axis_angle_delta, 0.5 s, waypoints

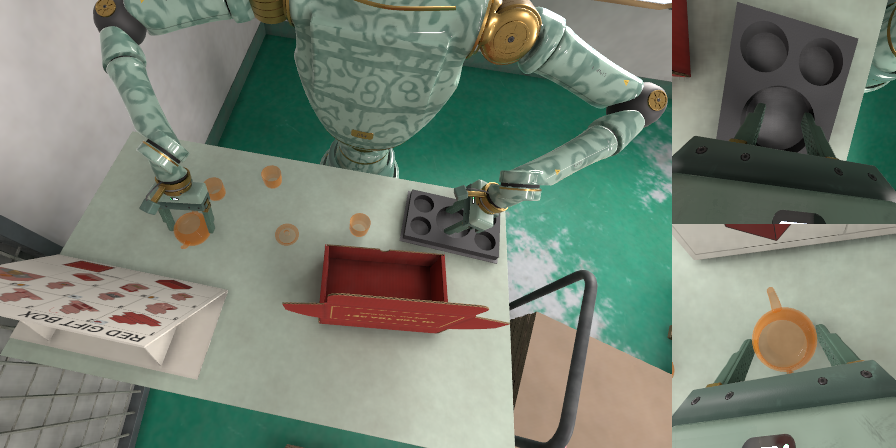R 495 -352 35, 33 7 -94, 17 -98 -1, 86. L 315 272 20, 0 -34 -94, -100 1 0, 51. Base. Camera 754 41 771, -43 -7 -90, -22 97 4

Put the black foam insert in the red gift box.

right position: 0.0 0.0 4.4; rotation: -0.05 0.12 0.99 0.1; gripper: 7.6
left position: 0.0 0.0 3.5; gripper: 8.2
base: 0.0 0.0 0.0
